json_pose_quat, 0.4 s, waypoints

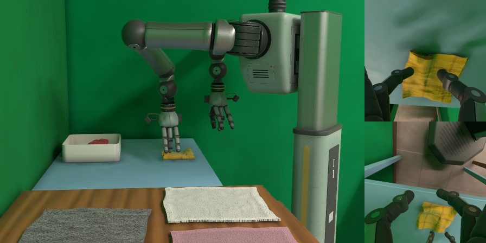R 335 -65 114, 0 1 -100, -81 59 0, 37, tips 0 -28 145, 23 103 129, 0 27 146, -23 103 129. L 437 137 47, 0 -4 -100, 68 -73 3, 38, tips 0 29 145, 23 -101 131, 0 -27 146, -23 -103 129. Base. Camera -614 1600 425, 55 -82 -15, -83 -56 0
{"right": {"position": [0.335, -0.065, 0.114], "rotation": [0.003, -0.454, 0.891, 0.001], "gripper": 0.037, "thumb": [0.000, -0.028, 0.145], "index": [0.023, 0.103, 0.129], "middle": [0.000, 0.027, 0.146], "ring": [-0.023, 0.103, 0.129]}, "left": {"position": [0.437, 0.137, 0.047], "rotation": [0.018, 0.931, 0.365, -0.007], "gripper": 0.038, "thumb": [0.000, 0.029, 0.145], "index": [0.023, -0.101, 0.131], "middle": [0.000, -0.027, 0.146], "ring": [-0.023, -0.103, 0.129]}, "base": [0.000, 0.000, 0.000]}

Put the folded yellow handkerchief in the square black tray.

{"right": {"ring": [-0.023, 0.102, 0.130]}, "left": {"position": [0.435, 0.137, 0.022], "rotation": [0.024, 0.930, 0.366, 0.007], "index": [0.023, -0.103, 0.128], "ring": [-0.023, -0.102, 0.129]}}
